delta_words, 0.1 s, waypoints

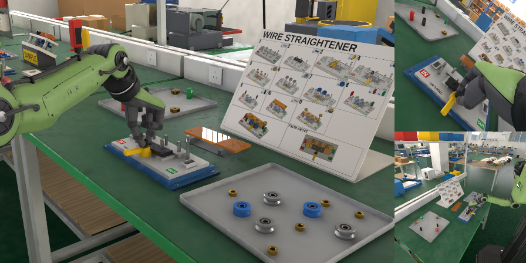R -117 362 908, 0 100 1, 63 0 77, 2, tips 9 35 123, 17 59 125, 6 45 63, -10 43 56. Base. Camera 423, 0 35 94, 100 -1 0

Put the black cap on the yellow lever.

R down 1 near 1 ccw 1 close 2t500499500i500501500m500499501r500500500 B500500500
